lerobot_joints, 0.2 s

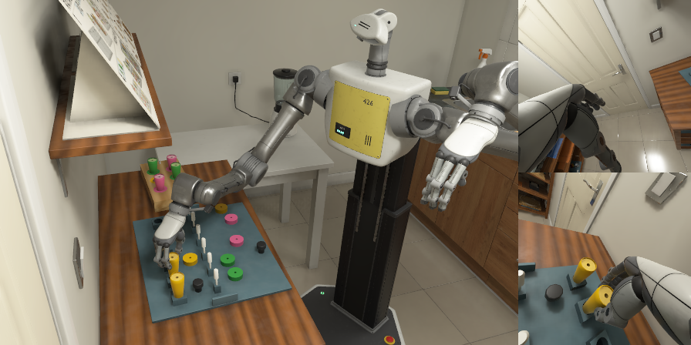R joints 36 13 -16 79 18 -71 9, 762 -175 962, 1 0 -100, 96 27 1, 32, tips 15 27 134, 27 75 135, 7 74 135, -11 44 66. L joints 29 93 13 118 91 -93 36, 510 484 1426, 0 0 -100, -100 0 0, 104, tips 9 10 133, 25 -112 135, 7 -113 135, -11 -113 131. Torso joints 879. Base. Camera 1328 794 1901, -60 -63 -49, -73 68 2
{"right_j1.pos": 36.3, "right_j2.pos": 12.6, "right_j3.pos": -16.1, "right_j4.pos": 78.9, "right_j5.pos": 17.6, "right_j6.pos": -71.4, "right_j7.pos": 9.4, "right_grip.pos": 30, "right_thumb_x.pos": 14.7, "right_thumb_y.pos": 27.0, "right_thumb_z.pos": 133.6, "right_index_x.pos": 26.6, "right_index_y.pos": 75.2, "right_index_z.pos": 135.2, "right_middle_x.pos": 6.8, "right_middle_y.pos": 74.3, "right_middle_z.pos": 134.7, "right_ring_x.pos": -10.6, "right_ring_y.pos": 43.7, "right_ring_z.pos": 65.7, "left_j1.pos": 29.0, "left_j2.pos": 92.9, "left_j3.pos": 12.6, "left_j4.pos": 117.5, "left_j5.pos": 91.3, "left_j6.pos": -93.4, "left_j7.pos": 35.8, "left_grip.pos": 100, "left_thumb_x.pos": 8.8, "left_thumb_y.pos": 9.9, "left_thumb_z.pos": 133.1, "left_index_x.pos": 24.9, "left_index_y.pos": -112.5, "left_index_z.pos": 134.8, "left_middle_x.pos": 6.5, "left_middle_y.pos": -112.6, "left_middle_z.pos": 135.3, "left_ring_x.pos": -11.4, "left_ring_y.pos": -113.3, "left_ring_z.pos": 131.3, "t1.pos": 879.4, "forward.pos": 0.0, "left.pos": 0.0, "turn_left.pos": 0.0}

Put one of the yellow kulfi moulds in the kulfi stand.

{"right_j1.pos": 37.0, "right_j2.pos": 13.8, "right_j3.pos": -15.0, "right_j4.pos": 83.2, "right_j5.pos": 18.8, "right_j6.pos": -76.2, "right_j7.pos": 9.5, "right_grip.pos": 16, "right_thumb_x.pos": 16.4, "right_thumb_y.pos": 47.2, "right_thumb_z.pos": 128.3, "right_index_x.pos": 24.7, "right_index_y.pos": 63.3, "right_index_z.pos": 132.2, "right_middle_x.pos": 6.4, "right_middle_y.pos": 65.7, "right_middle_z.pos": 132.1, "right_ring_x.pos": -10.6, "right_ring_y.pos": 44.7, "right_ring_z.pos": 62.7, "left_j1.pos": 29.0, "left_j2.pos": 92.9, "left_j3.pos": 12.7, "left_j4.pos": 117.6, "left_j5.pos": 91.3, "left_j6.pos": -93.4, "left_j7.pos": 35.9, "left_grip.pos": 100, "left_thumb_x.pos": 8.8, "left_thumb_y.pos": 9.9, "left_thumb_z.pos": 133.1, "left_index_x.pos": 24.9, "left_index_y.pos": -112.5, "left_index_z.pos": 134.8, "left_middle_x.pos": 6.5, "left_middle_y.pos": -112.6, "left_middle_z.pos": 135.3, "left_ring_x.pos": -11.4, "left_ring_y.pos": -113.3, "left_ring_z.pos": 131.3, "t1.pos": 879.4, "forward.pos": -0.1, "left.pos": 0.0, "turn_left.pos": 0.0}
